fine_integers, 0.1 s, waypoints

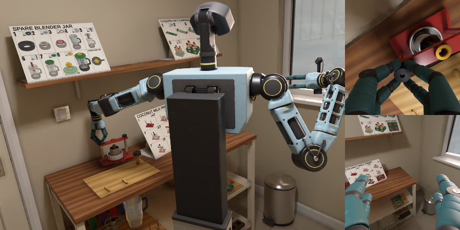R 340 -314 1341, 76 62 -20, 62 -78 -9, 112, tips 19 -66 131, 19 66 131, -19 66 131, -19 -66 131. L 201 748 1010, 0 0 -100, 51 -86 0, 3, tips 18 10 131, 19 -10 131, -19 -11 131, -19 9 131. Base. Camera -948 -330 1588, 85 43 -29, 43 -90 -8
33990,-31435,134142,-20267,-6199,-16055,11170,1858,-6586,13115,1857,6570,13121,-1857,6570,13121,-1857,-6570,13121,20147,74801,101048,-30248,-8360,37,328,1834,959,13109,1857,-990,13131,-1857,-1077,13115,-1857,942,13124,0,0,0

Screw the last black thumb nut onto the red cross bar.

33940,-31545,134118,-20249,-6184,-16058,11170,1858,-6583,13116,1857,6567,13122,-1857,6567,13123,-1857,-6567,13123,20181,74723,101062,-30975,5416,42,239,1925,978,13115,1857,-875,13028,-1857,-858,13054,-1857,984,13136,-7,0,0
